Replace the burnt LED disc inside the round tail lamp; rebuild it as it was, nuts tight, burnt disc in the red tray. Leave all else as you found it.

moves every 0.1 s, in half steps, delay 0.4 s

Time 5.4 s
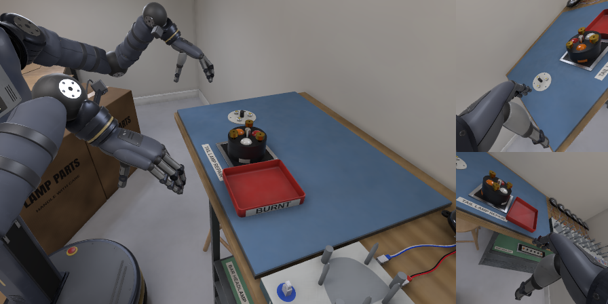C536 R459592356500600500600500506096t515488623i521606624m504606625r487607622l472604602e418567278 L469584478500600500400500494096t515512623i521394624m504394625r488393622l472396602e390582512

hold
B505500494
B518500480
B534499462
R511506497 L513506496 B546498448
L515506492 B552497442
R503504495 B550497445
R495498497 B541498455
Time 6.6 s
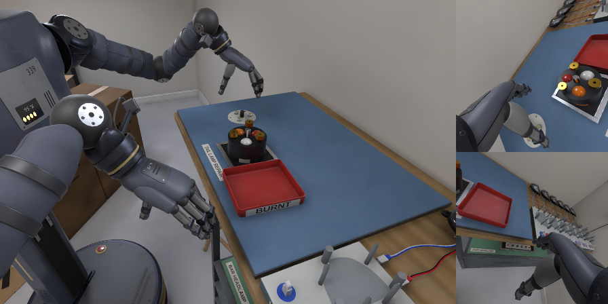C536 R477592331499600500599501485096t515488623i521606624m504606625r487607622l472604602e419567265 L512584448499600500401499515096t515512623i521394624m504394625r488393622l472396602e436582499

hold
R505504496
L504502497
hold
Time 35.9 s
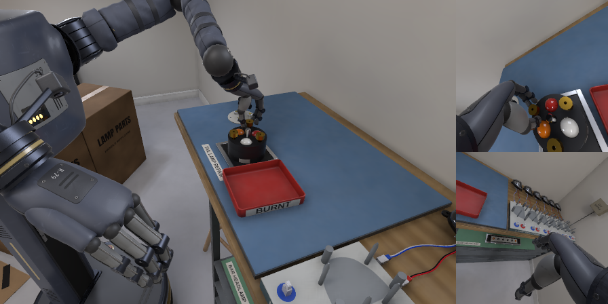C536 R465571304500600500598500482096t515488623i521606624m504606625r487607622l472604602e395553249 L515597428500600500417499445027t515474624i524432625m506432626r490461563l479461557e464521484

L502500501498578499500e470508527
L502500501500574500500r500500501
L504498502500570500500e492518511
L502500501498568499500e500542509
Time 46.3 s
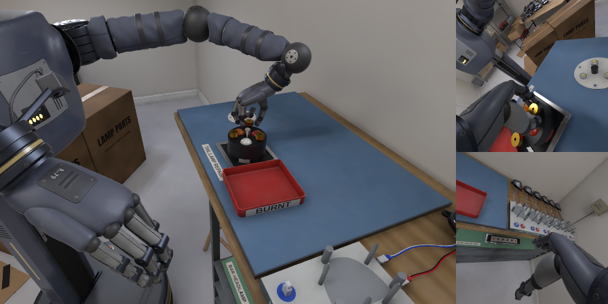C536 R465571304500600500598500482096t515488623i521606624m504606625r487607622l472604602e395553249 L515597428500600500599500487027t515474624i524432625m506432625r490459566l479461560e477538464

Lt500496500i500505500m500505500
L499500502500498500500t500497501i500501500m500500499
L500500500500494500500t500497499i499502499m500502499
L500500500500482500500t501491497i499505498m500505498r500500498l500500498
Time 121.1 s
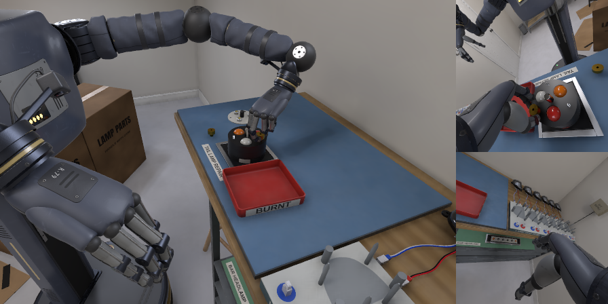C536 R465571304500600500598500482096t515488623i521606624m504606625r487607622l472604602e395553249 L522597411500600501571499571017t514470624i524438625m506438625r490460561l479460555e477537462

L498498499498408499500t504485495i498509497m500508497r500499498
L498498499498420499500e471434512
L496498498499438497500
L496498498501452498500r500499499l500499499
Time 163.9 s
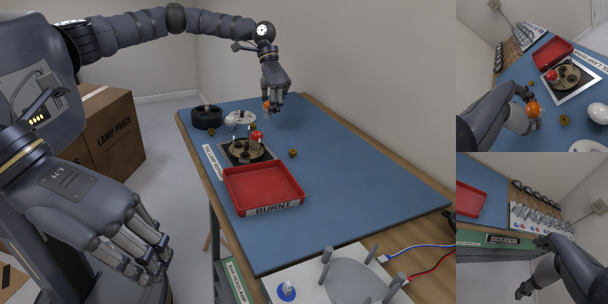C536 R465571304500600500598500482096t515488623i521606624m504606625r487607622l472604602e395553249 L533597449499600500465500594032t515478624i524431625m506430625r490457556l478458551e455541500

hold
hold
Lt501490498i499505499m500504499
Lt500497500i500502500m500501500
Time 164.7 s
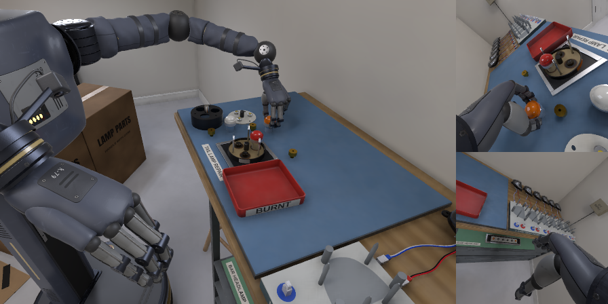C536 R465571304500600500598500482096t515488623i521606624m504606625r487607622l472604602e395553249 L534609450500600501465499594033t515478624i524430625m506430625r489457556l478458551e456546499

Lt500503500i500496500m500496500r500502504l501502503
Lr500501504l500501503
L500498500500498500500r500502507l500501504
Lr500500504
L500494500r500500503
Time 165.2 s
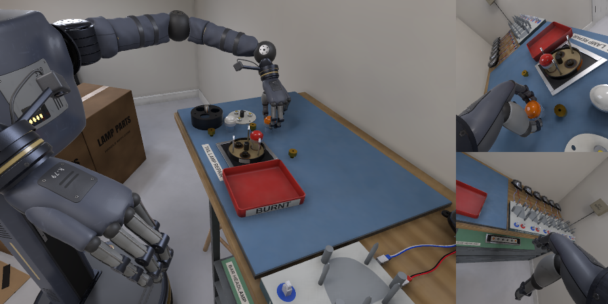C536 R465571304500600500598500482096t515488623i521606624m504606625r487607622l472604602e395553249 L534609450500600501465499594040t515482625i524427626m506427625r489457556l478458551e456546499

L500480500r500500502l501502503
L500452500r500500502l501502503
L495430488500494500500r500500502l501501503
L486420470500476500500e481458515
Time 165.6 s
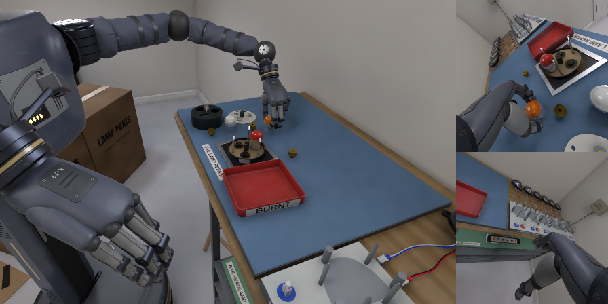C536 R465571304500600500598500482096t515488623i521606624m504606625r487607622l472604602e395553249 L534609450500600501464499593044t515483625i524424626m506424625r490459562l478459555e456545499

L478432452500458500500r500501501e475452518
L471462442500448500500e476456515
L468488436500446500500e485466508
L469498434499444502500
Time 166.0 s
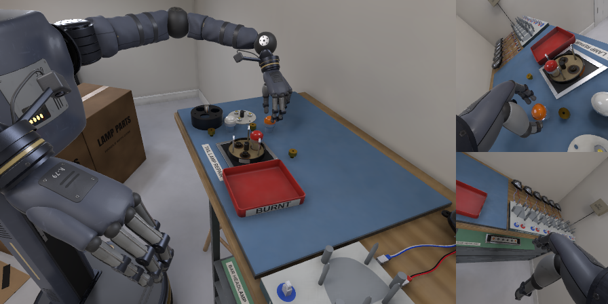C536 R465571304500600500598500482096t515488623i521606624m504606625r487607622l472604602e395553249 L534600450500600501462499593044t515483625i524424626m506424625r490459565l478461559e455542500

L469500434497444501500
L471500435499444502500e515484483
L472504440500448500500e525498477
L481514454498460499500e525504479
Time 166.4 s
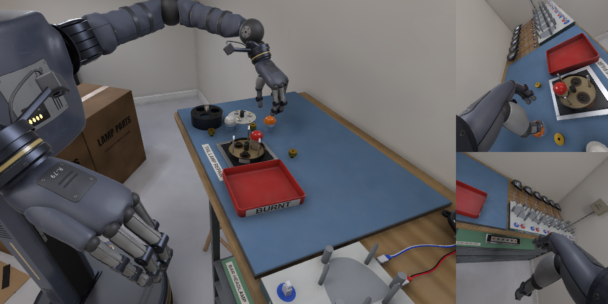C536 R465571304500600500598500482096t515488623i521606624m504606625r487607622l472604602e395553249 L529591438500600501433499574044t515483625i524424626m506424625r490460566l479461559e450533503

L488520471498474499500e521506482
L496516487500486500500
L498508495500494500500
L498502499
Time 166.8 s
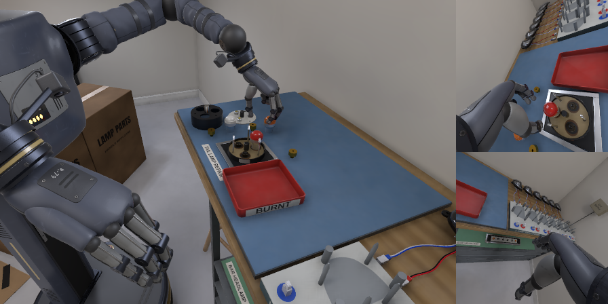C536 R465571304500600500598500482096t515488623i521606624m504606625r487607622l472604602e395553249 L522591424499600501410499543044t515483625i524424626m506424625r490460566l479461559e453530499

hold
hold
L502512501
L502526501
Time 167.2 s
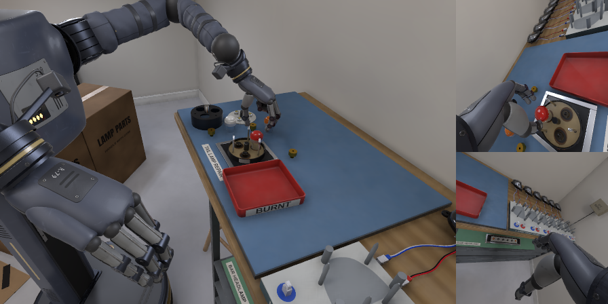C536 R465571304500600500598500482096t515488623i521606624m504606625r487607622l472604602e395553249 L521594420500600500405500531044t515483625i524424626m506424625r490460566l479461559e457531496

L500536500
L499538502
L497534501
L498526499
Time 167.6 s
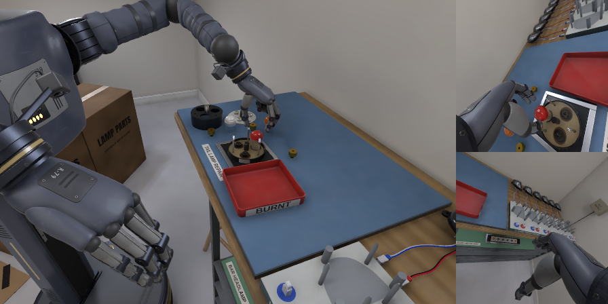C536 R465571304500600500598500482096t515488623i521606624m504606625r487607622l472604602e395553249 L520595420500600500405500531044t515483625i524424626m506424625r490460566l479461559e457531497

L500518500
L500510500
L500504500
hold
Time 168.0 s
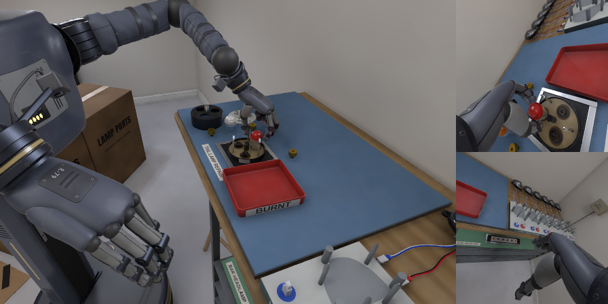C536 R465571304500600500598500482096t515488623i521606624m504606625r487607622l472604602e395553249 L520603420500600500405500531044t515483625i524424626m506424625r490460566l479461559e458534496

hold
L499500502500498500500t500494500i500505500m500505500
L500500504
Lt500495500i500506500m500505500
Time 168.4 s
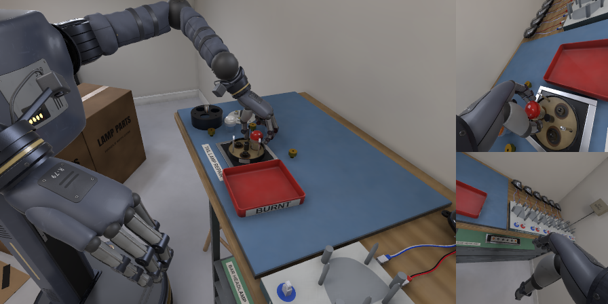C536 R465571304500600500598500482096t515488623i521606624m504606625r487607622l472604602e395553249 L520606420500600500405500531044t515483625i524424626m506424625r490460566l479461559e458536496

Lt500495500i500506500m500505500
Lt500501500i500501500m500505500
Lt500498499i500502499m500501499
Lt501493499i499504499m500502499r500500499l500500499
L500500500500498500500t501487498i499506499m500503499r500500497l501500497
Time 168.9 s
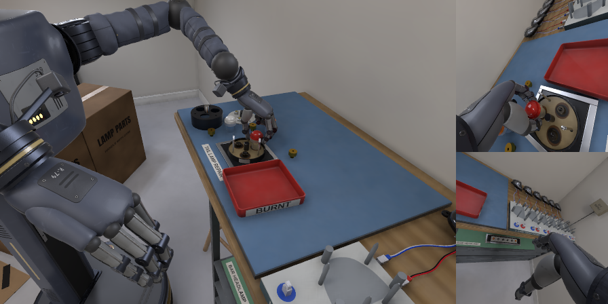C536 R465571304500600500598500482096t515488623i521606624m504606625r487607622l472604602e395553249 L520606421500600500405500530035t515479625i524428626m506429625r490460566l479461559e458536496

L500496500t501486498i499506499m500505499
L500482500m500505498r500500497l501499497e498486499
L500466500500502500500t501488497i499508498m500506498r500500497l501499497
L498452499
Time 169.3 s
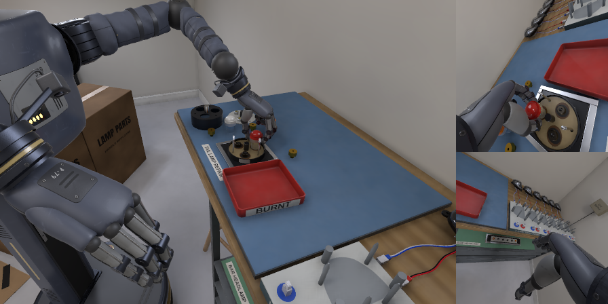C536 R465571304500600500598500482096t515488623i521606624m504606625r487607622l472604602e395553249 L521606421500600500405500530034t515479624i524430625m506431625r490460566l479461559e458536496

L500446500r500500497l500500498
L500444500
L505444503r500499497l500500498
L525452517
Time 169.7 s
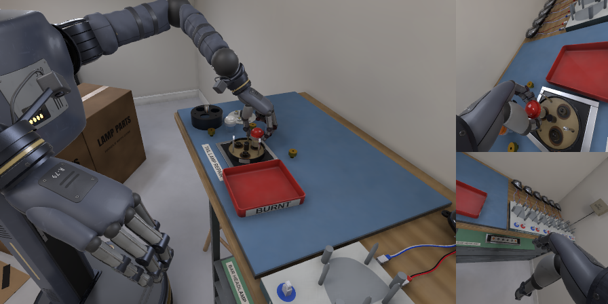C536 R465571304500600500598500482096t515488623i521606624m504606625r487607622l472604602e395553249 L521602421500600500404500530032t515477625i524430626m506431625r490460562l479460555e457533496

L548466534
L569492549r500499499l500499499e501498498
L581518556e508506493
L574550552e518520487
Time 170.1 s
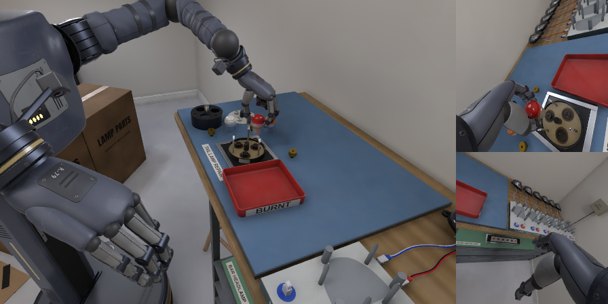C536 R465571304500600500598500482096t515488623i521606624m504606625r487607622l472604602e395553249 L521590421500600500405500530032t515478624i524430625m506431625r490460559l479460553e456530497

L557576541r500499499l500499499
L534586525
L516580513
L504558505
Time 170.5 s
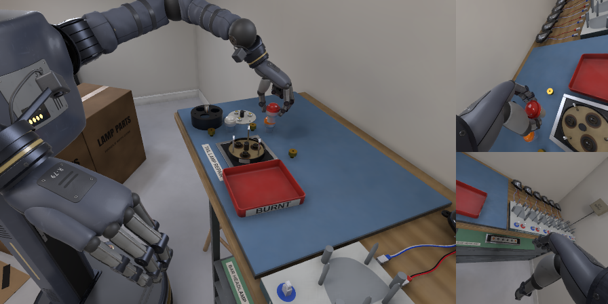C536 R465571304500600500598500482096t515488623i521606624m504606625r487607622l472604602e395553249 L534588430500600500405500530032t515478624i524430625m506431625r490459557l478459552e456530496

L500534500
L499514497
L500506500
L500502500
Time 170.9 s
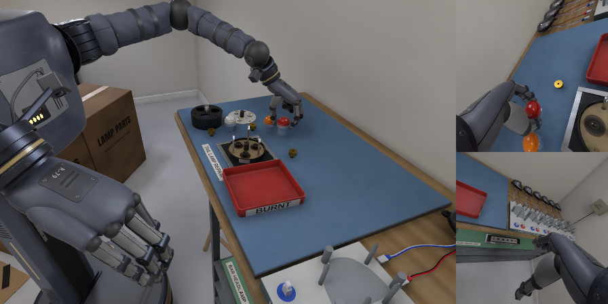C536 R465571304500600500598500482096t515488623i521606624m504606625r487607622l472604602e395553249 L543605437499600500405499530032t515478624i524430625m506431625r490458556l478458551e460537494

hold
hold
L498498499500502500500t501494499i500503499m500503499
Lt499500500i500501500m500501500
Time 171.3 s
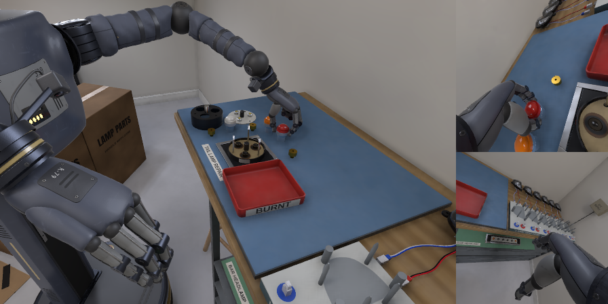C536 R465571304500600500598500482096t515488623i521606624m504606625r487607622l472604602e395553249 L543609437500600500405500530032t515478624i524430625m506431625r490458556l478458551e460539494

L500498500500502500500t500501500i500498500m500498500
Lt500502500i500497500m500497500
Lt500503500i500496500m500496500
Lt500504500i500495500m500495500r500501502l500501501
Lt500502500m500496500r500503503l501502505
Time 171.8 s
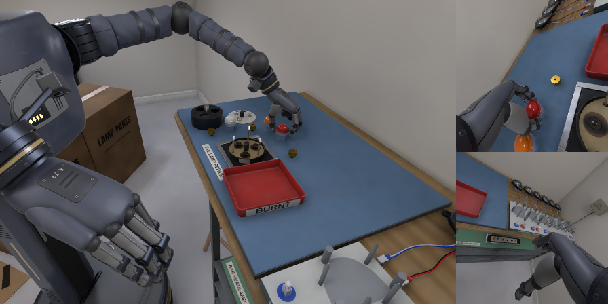C536 R465571304500600500598500482096t515488623i521606624m504606625r487607622l472604602e395553249 L543609437500600500405500531033t515479624i524430625m506431625r490458556l478458551e460539494

Lr500501506l500501504
L500498500r500501504l501502504
L500494500r500500503l501501504
L500474500r500500502l501500504e497484501
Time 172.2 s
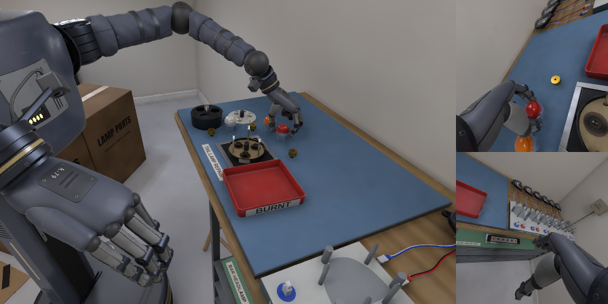C536 R465571304500600500598500482096t515488623i521606624m504606625r487607622l472604602e395553249 L543609437500600500405500531041t514482624i524426625m506426625r490458557l478459551e460539494

L499448502r500500502
L486426493500496500500r500500502
L465418480500490500500r500500502l500500501
L442436463500482500500
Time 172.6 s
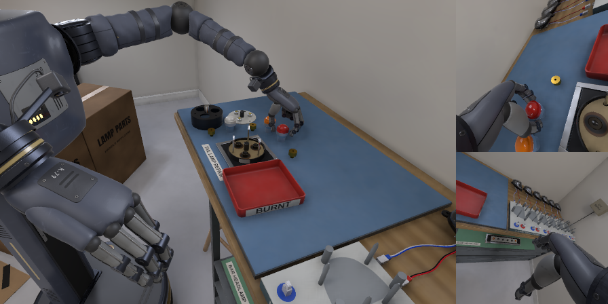C536 R465571304500600500598500482096t515488623i521606624m504606625r487607622l472604602e395553249 L543609437500600500405500531044t514483624i524423625m506424625r490460562l479461557e460539494

L422470450502476501500e493474501
L411494442501472503500e498474495
L408500439499472502500
L419508447500476500500
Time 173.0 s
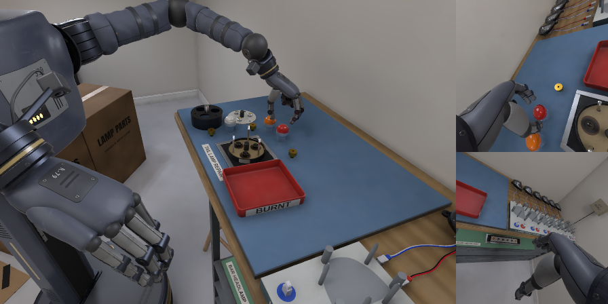C536 R465571304500600500598500482096t515488623i521606624m504606625r487607622l472604602e395553249 L540595435500600500404500528044t514483624i524423625m506424625r490460565l479461559e458533496

L439518461500482500500
L465522477499488502500
L487514491
L498506499
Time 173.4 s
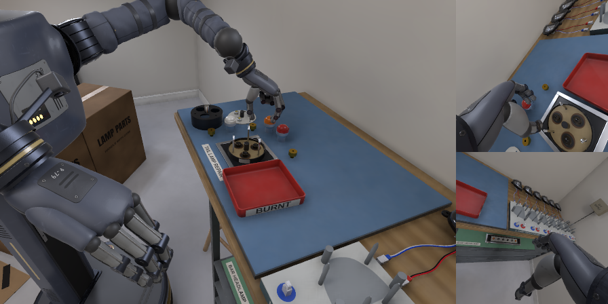C536 R465571304500600500598500482096t515488623i521606624m504606625r487607622l472604602e395553249 L522591423500600500400500509044t514483624i524423625m506424625r490460565l479461560e457528495

hold
hold
hold
L500518500t501495500i500505500m500505500
